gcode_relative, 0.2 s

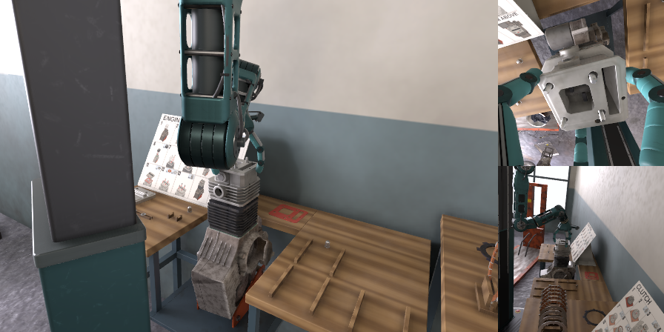R 266 238 219, 0 0 -100, -31 -95 0, 113, tips 0 -65 153, 59 34 153, -52 30 153. Base. Camera -151 -449 485, 53 79 -32, 84 -55 4

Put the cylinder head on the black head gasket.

G91 G1 X-0.5 Y0.1 Z-0.7 A0.0 B0.0 C0.0 S97.5
M100 (index) 0.0 -1.0 0.1
M100 (middle) 0.1 1.0 0.0
